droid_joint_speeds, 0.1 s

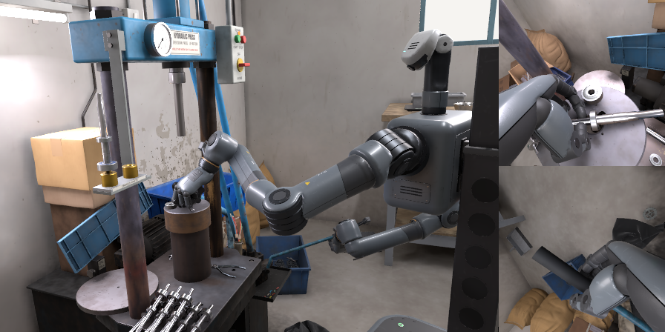R joints -4 11 -54 90 -49 -91 -90, 431 -154 513, 79 -61 0, -12 -16 -98, 18, tips 17 30 124, 25 63 124, 6 64 125, -14 64 121. L joints 31 60 -23 102 33 -102 113, 617 426 756, 28 -12 -95, -12 -99 9, 0, tips 17 -34 107, 25 -53 109, 6 -45 63, -13 -42 57. Torso joints 404. Base. Camera -315 1150 1168, 66 -71 -24, -74 -67 -4

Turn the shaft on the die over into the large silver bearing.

[0.00, 0.00, 0.00, -0.01, 0.00, 0.00, 0.00, 0.82, 0.000, 0.000, 0.000, 0.000, 0.000, 0.000, 0.000, 0.000, 0.000, 0.000, 0.000, 0.000, 0.17, 0.02, 0.06, 0.01, 0.08, -0.19, -0.07, 1.00, -0.002, 0.020, 0.012, 0.000, 0.000, 0.000, 0.000, 0.000, 0.000, 0.000, 0.000, 0.000, 0.000, 0.000, 0.000, 0.00]
